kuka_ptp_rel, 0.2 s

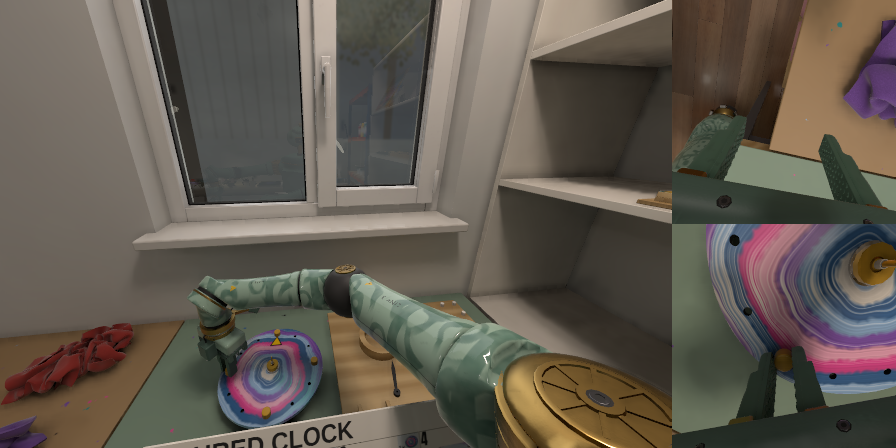R joints 88 25 -87 64 -130 98 88, 615 -190 57, 0 0 -100, -98 -20 0, 17. L joints 92 44 -72 79 124 -124 -52, 585 306 181, 0 0 -100, 78 -63 -1, 70. Torso joints 260. Base. Camera 162 -70 575, 62 -70 -35, -75 -66 0

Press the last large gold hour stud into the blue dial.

R: PTP_REL {A1 -0.40, A2 -0.23, A3 0.03, A4 -0.55, A5 -0.02, A6 -0.42, A7 -0.10}
R: GRIP(8.5)
L: PTP_REL {A1 -0.02, A2 -0.11, A3 0.00, A4 -0.20, A5 -0.05, A6 0.01, A7 -0.09}
